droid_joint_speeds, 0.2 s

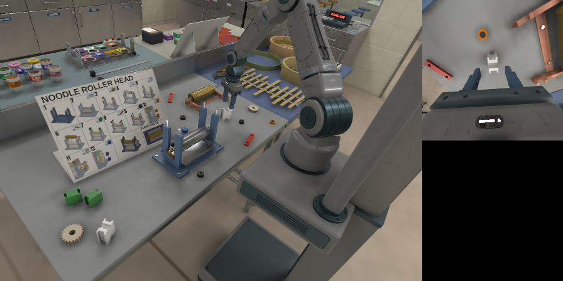R joints 32 44 10 106 -14 32 101, 516 -208 90, 0 0 -100, 91 -41 0, 56. Torso joints 595. Base. Camera -50 713 717, 44 -64 -63, -76 -64 12

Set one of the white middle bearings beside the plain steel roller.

[0.01, 0.13, 0.00, -0.04, 0.02, -0.09, -0.03, 0.50, 0.000, 0.000, 0.000, 0.00]
